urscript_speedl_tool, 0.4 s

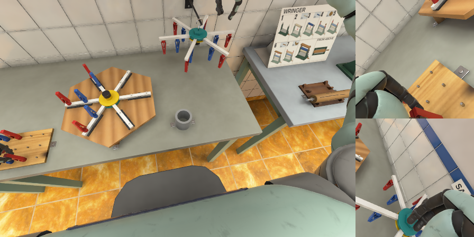R 157 236 514, 0 100 0, -71 0 70, 26, tips 13 20 105, 18 59 105, 3 59 105. L -591 517 125, 0 100 0, 19 0 -98, 1, tips 12 -28 104, 13 -47 105, 5 -36 56. Base. Camera 588, 2 88 48, 100 -2 0

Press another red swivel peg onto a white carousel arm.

speedl(in_tool([0.000, 0.000, 0.000, 0.00, 0.00, 0.00]), a=5) # right
rq_move(173) # right
set_thumb([0.000, 0.000, 0.000]) # right
set_index([0.000, 0.000, 0.000]) # right
set_middle([0.000, 0.000, 0.000]) # right
speedl(in_tool([0.050, 0.020, -0.057, 0.00, 0.00, 0.21]), a=5) # left
rq_move(254) # left
set_thumb([0.000, 0.000, 0.000]) # left
set_index([0.000, 0.000, 0.000]) # left
set_middle([0.000, -0.003, -0.003]) # left
set_base([0.000, 0.000, 0.000])
